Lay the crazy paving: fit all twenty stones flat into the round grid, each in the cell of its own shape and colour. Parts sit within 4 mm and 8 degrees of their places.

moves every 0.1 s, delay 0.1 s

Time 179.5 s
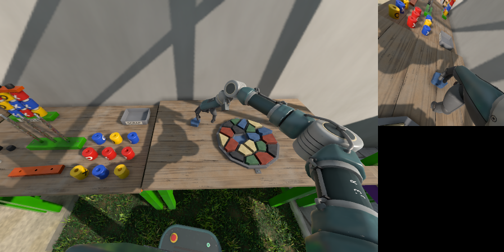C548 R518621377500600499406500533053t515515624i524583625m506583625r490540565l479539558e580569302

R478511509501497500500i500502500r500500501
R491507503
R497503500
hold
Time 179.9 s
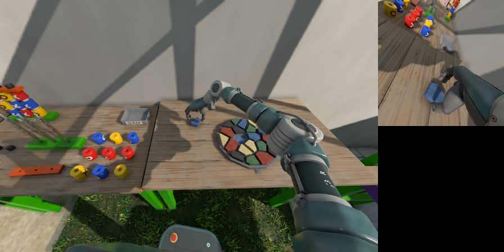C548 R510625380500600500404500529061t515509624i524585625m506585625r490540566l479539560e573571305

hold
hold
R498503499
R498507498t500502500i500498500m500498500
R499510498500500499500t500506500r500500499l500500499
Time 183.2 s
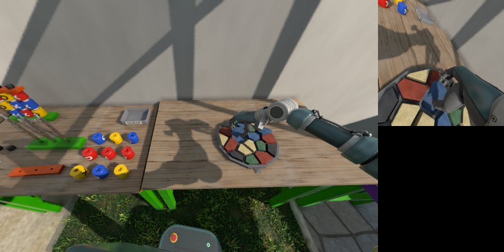C548 R565620352500600501437499578043t515517625i524576626m506575625r490543556l478542551e619563262

hold
Rt501516497i499491498m500493498
R499499499
Rt501515497i499492498
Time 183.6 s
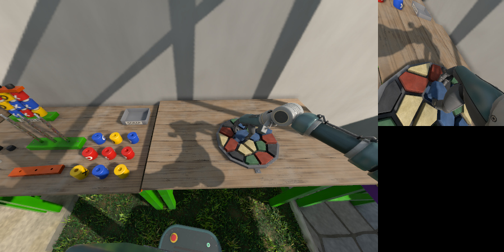C548 R566621351500600500439500579043t515517625i524576626m506575625r490543556l478542551e620563261

Rt501517497i498491499
R498502500501501500500t501519497m500492498
R498504500501502500500t502521496i498489498m500491497e500499500
R498507499e500500500
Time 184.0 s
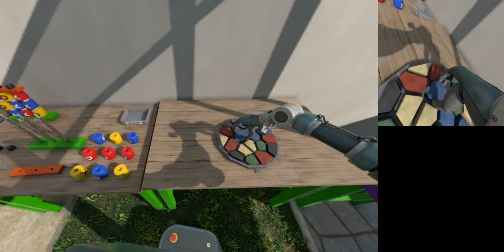C548 R566622351500600500440500580043t515517624i524576626m506575625r490543556l478542551e620563261

R499507499500501500500t501520496e499501502
R499507499i499490498
R499506500t501515498i499492499m500494499
R499504499t500505500i500497500m500498500
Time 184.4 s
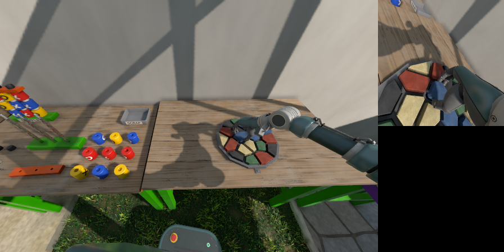C548 R566626351500600500441500581043t515517624i524576626m506575625r490543556l478542551e620564261

R499502499t500501500i500499500m500499500
Rt500501500
Ri500499500
hold
Rt500505499i499497499r500497510l501497509
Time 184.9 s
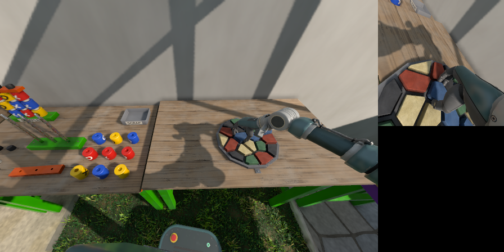C548 R566626351500600501441499581045t516515625i524576626m506574625r490543556l478542551e620564261

Rt500506499m500498499r500499504l500499504
Rt500502500i500499500m500499500r500501500l500501500
Rt500499500i500501500m500501500r500501497l500501497
Rt500498500i500502500m500502500r500500498l500501498
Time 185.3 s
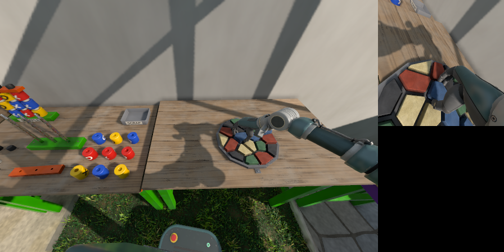C548 R566626351500600501441499581046t516515625i524576625m506575625r490542559l478541553e620564261

Rt500498500i500503500m500503500r500500498l500501499
Rt500496500i500503500m500503500r500501498l500501499
Rt500495500i500504500m500504500l500500499
Rt500494500i500505500m500504501r500501498l500500499
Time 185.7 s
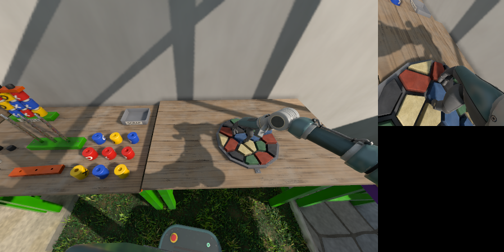C548 R566626351500600500441500581048t516515624i524578625m506577624r490543557l478542552e620564261

Rt499493500m500504501l500500499
Rt499492500i501505500m500505501r500500499
Rt499491500i501506501m500505501
Rt499490500
Rt499489500i501507500m500505501
Rt499488500i501507500m500505501
Ri501508500
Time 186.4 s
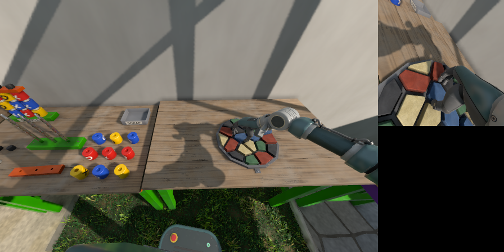C548 R566626351500600501441499581049t516514624i524579625m506578625r490543556l478542551e620564261

Rt499487500
R499501499t499487500i501509501m500506502
R499496499t499486500
R499489499t499485499i501510500
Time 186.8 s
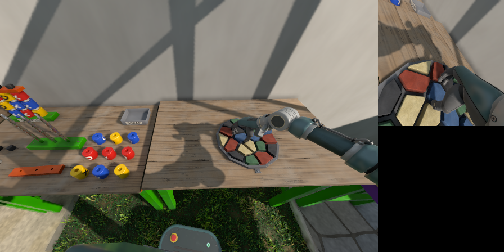C548 R566625351500600501441499581052t516513625i524580626m506580626r490543556l478542551e620564261

R499479499t498485499
R501469497500501499500t499481498i499505499m500506499r500499502l500500501
R504459497500504499500t499478496i499507499m500510498r500497503l501498505
R507454498500507500500t500487498i499511500m500514499r500498506l501498503
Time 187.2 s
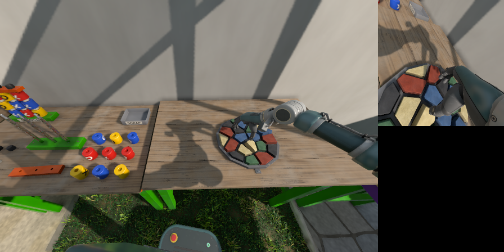C548 R567614351500600501443500582084t514492623i524592625m506589626r490541558l478541553e621560259

R516453497500514500500t500499501i499510500m500512500r500499504l501498505
R524453496500521500500t501506502m500507500l501499504e507481485
R527457495500524500500i500501500r500500502l501499504
R524462495500521500500r500500502l500500502
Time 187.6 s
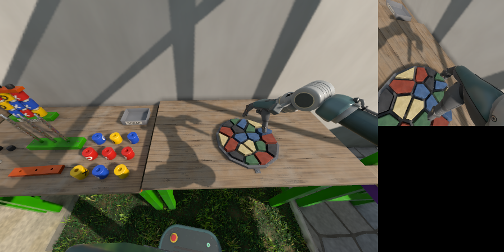C548 R576595350500600501466499594095t515491624i524601625m506601625r490540562l479539558e623553254

R516473497499514500500r500500502
R508482499500508500500r500500502
R501491499r500500502
R499496499500501499500
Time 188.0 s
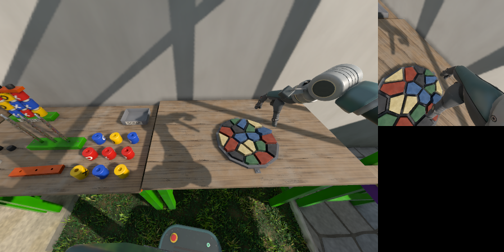C548 R581587349500600501480499598094t515492624i524601626m506601625r490540565l478539559e623551252

hold
hold
R501506501t500502500i500498500m500497500
R505514504t500504500i500495500m500495500
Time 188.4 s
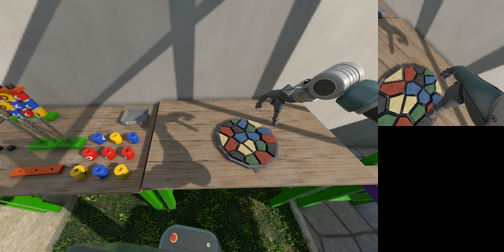C548 R581587349500600500480500598092t515493624i524600626m506600625r490540565l478539559e623551253

R514523511500499500500m500495500
R523529519i500496500m500496500
R532536526500498500500t499502500
R536541530500498500500i500499500
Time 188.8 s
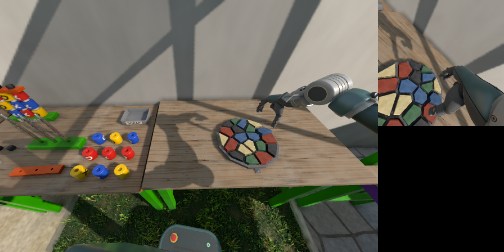C548 R591599357500600500478500598082t515497624i524595626m506595625r490540565l478539559e622555255

R534543528t500511501i500494500m500494500r500500499l501500499
R528542522501499500500t500504500i500499500m500498500r500500501l501500500e492514519
R518534514501499499500t500499500i500501500m500501500e494510513
R509524507l500500501
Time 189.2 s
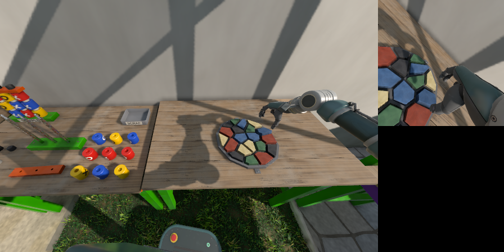C548 R603617366500600499476501597075t515503625i524593626m506592625r490540566l479539559e619561262

R502512502m500502500
hold
hold
R499499499
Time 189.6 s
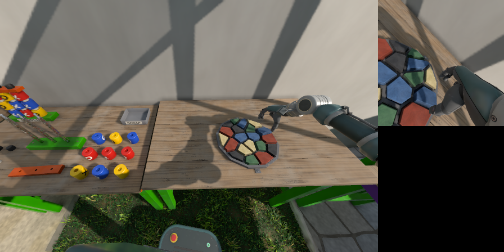C548 R604619367500600500476500597079t515500625i524594626m506594625r490540566l479539560e619561263

R498500499
R495504498
R493508497
R494510497
R497509498
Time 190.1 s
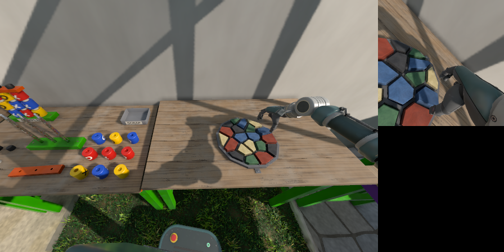C548 R602622367500600500476500597079t515500625i524594626m506594625r490540566l479539560e619562263

R499507499
R499504500
R497501501
R495500503
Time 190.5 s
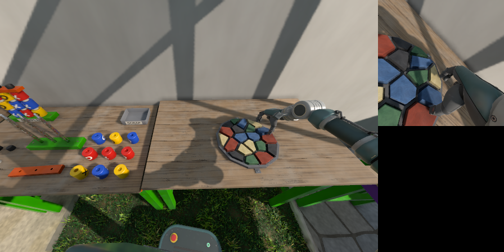C548 R602625367500600500476500597079t515500625i524594626m506594625r490540566l479539560e619563263

R495499504
R495499504
R496499504
R496499503
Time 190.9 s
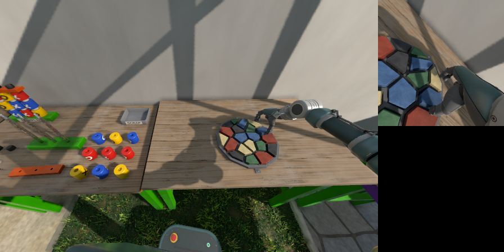C548 R600625369500600500476500597080t515499625i524594626m506594625r490540566l479539560e618564265

R497498502
R498496500
R499492499
R499489499
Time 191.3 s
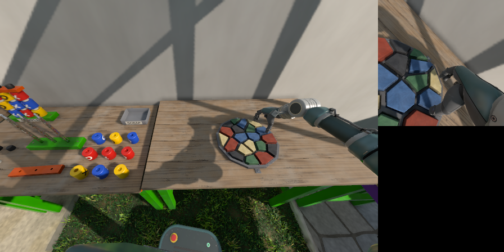C548 R600624369500600500476500597080t515499625i524594626m506594625r490540566l479539560e617563266

R499488499
R499489499
R499493499
hold
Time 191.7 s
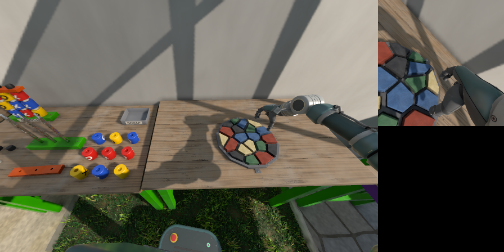C548 R600620370500600500476500597080t515499625i524594626m506594625r490540566l479539560e618562265

hold
R499492499
R499484499
R499473499
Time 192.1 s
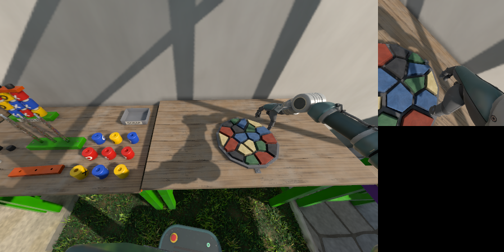C548 R600617369500600500476500597080t515499625i524594626m506594625r490540566l479539560e618561265

R498464498500500501500t500496500i500504500m500504500e501488500
R498457495t500491499i500508500m500510500e503482496
R498454491500501500500t500489498m500512500e503482494
R497456485500502500500i500507499m500508500
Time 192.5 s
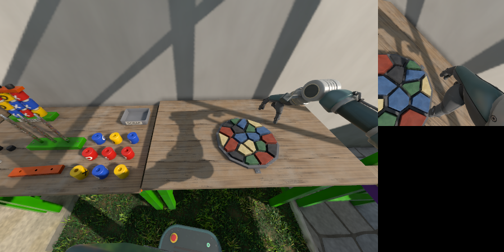C548 R600600368500600500477500597096t515491624i524602626m506603625r490540566l479539560e619554263

R496459482500502500500
R496470485500502500500
R497478491
R498489496
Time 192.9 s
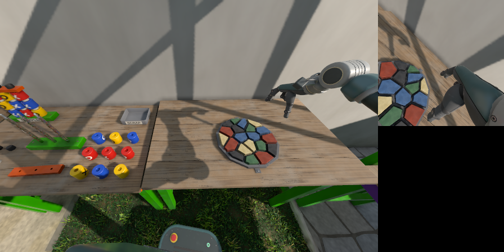C548 R599587362500600501480499598096t515487623i524604625m506606625r490540566l479539560e621551259

hold
hold
hold
hold
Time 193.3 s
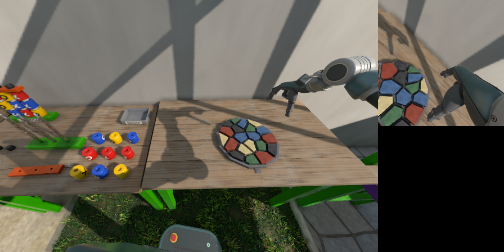C548 R599586362499600500480499598096t515487623i524604625m506606625r490540566l479539560e621551259

hold
hold
hold
hold
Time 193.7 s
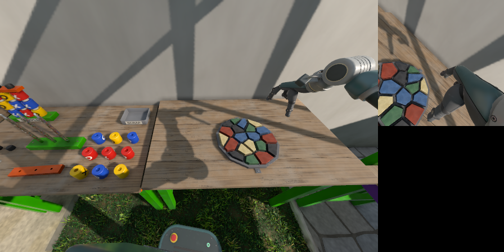C548 R599586362499600500480500598096t515487623i524604625m506606625r490540566l479539560e621551259

hold
hold
hold
hold
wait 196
done
